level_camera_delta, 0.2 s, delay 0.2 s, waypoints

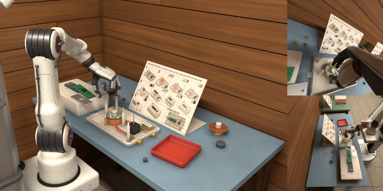R -190 633 1425, -2 100 1, 98 2 20, 40, tips 22 36 176, 33 97 178, 9 97 177, -14 58 94, -30 55 84. Base. Camera 787, 1 41 91, 100 -2 0

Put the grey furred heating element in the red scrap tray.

R545540481498523498502t500499500i500501500m500501500r500499500l500500501 B500500500
